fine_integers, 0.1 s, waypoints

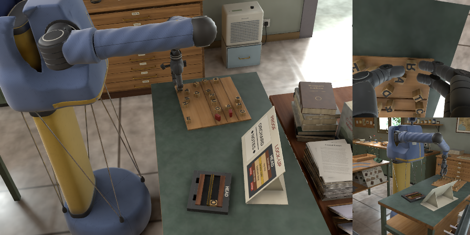R 518 144 43, 0 0 -100, -15 99 0, 26, tips 0 -25 158, 15 24 160, -15 23 160. Camera 592 -1601 1289, -5 77 -64, 100 0 -7
51815,14425,4291,-2393,31276,-36,2561,0,-2490,15828,1517,2359,16003,-1517,2283,15994

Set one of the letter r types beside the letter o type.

51792,14411,2924,-2245,31270,61,2574,0,-2471,15816,1517,2307,15973,-1517,2292,15986
